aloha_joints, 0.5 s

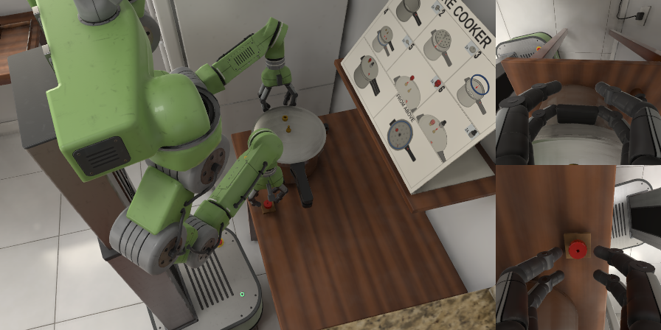R joints -32 -55 70 81 140 117 6, 291 -68 839, 0 0 -100, -97 23 0, 40, tips 18 -28 147, 18 28 147, -18 29 147, -18 -28 147. L joints 8 -17 63 59 138 143 -72, 465 195 902, -6 -25 -97, 98 -21 0, 43, tips 18 30 147, 18 -30 147, -18 -35 147, -18 34 147. Torso joints 762. Base. Camera 25 -636 1911, 20 54 -82, 91 -42 -5
[0.148, -0.289, 1.104, 1.030, 2.415, 2.500, -1.264, 0.34, 0.018, 0.030, 0.147, 0.018, -0.030, 0.147, -0.018, -0.035, 0.147, -0.018, 0.034, 0.147, -0.554, -0.964, 1.222, 1.406, 2.452, 2.047, 0.102, 0.32, 0.018, -0.028, 0.147, 0.018, 0.028, 0.147, -0.018, 0.029, 0.147, -0.018, -0.028, 0.147, 0.762, 0.000, 0.000, 0.000]

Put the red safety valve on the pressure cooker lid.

[0.149, -0.292, 1.102, 1.036, 2.418, 2.498, -1.261, 0.35, 0.018, 0.030, 0.147, 0.018, -0.030, 0.146, -0.018, 0.006, 0.132, -0.018, -0.006, 0.132, -0.553, -0.941, 1.181, 1.394, 2.478, 2.000, 0.128, 0.28, 0.018, -0.026, 0.147, 0.018, 0.026, 0.147, -0.018, 0.026, 0.147, -0.018, -0.026, 0.147, 0.762, 0.000, 0.000, 0.000]
